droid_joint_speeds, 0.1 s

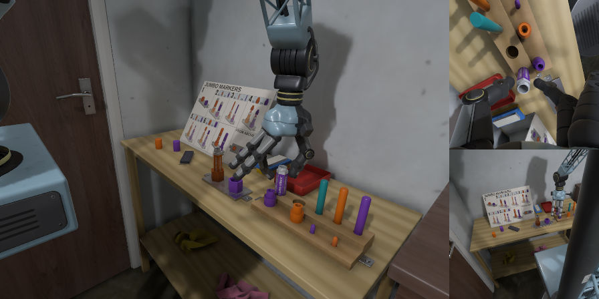R joints 37 36 31 115 -30 37 -134, 635 -132 899, 0 0 -100, -84 55 0, 38, tips 0 -31 176, 30 123 158, 0 30 178, -30 123 158. Torso joints 497. Camera 134 -455 1179, 63 69 -36, 74 -67 1

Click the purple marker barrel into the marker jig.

[0.00, 0.00, 0.00, 0.00, 0.00, 0.00, 0.00, 0.78, 0.000, 0.025, 0.000, 0.000, 0.000, 0.000, 0.000, -0.024, 0.000, 0.000, 0.000, 0.000, 0.000]
